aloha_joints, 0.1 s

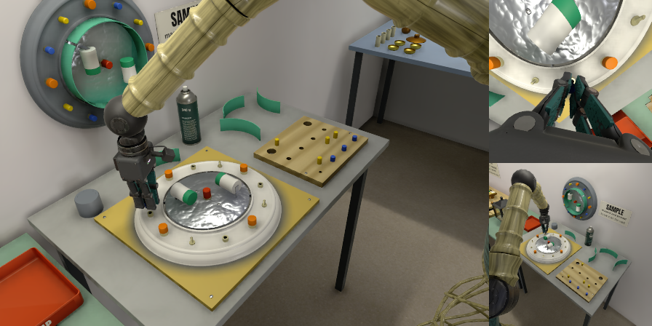R joints 123 -3 1 77 1 -47 8, 896 -184 71, -1 0 -100, 10 99 0, 9. Torso joints 630. Base. Camera 577 494 691, 9 -80 -59, -100 -9 -3
[2.141, -0.045, 0.014, 1.336, 0.023, -0.814, 0.134, 0.08, 0.630, 0.000, 0.000, 0.000]

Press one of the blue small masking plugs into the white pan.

[2.135, -0.048, 0.015, 1.340, 0.023, -0.805, 0.136, 0.00, 0.630, 0.000, 0.000, 0.000]
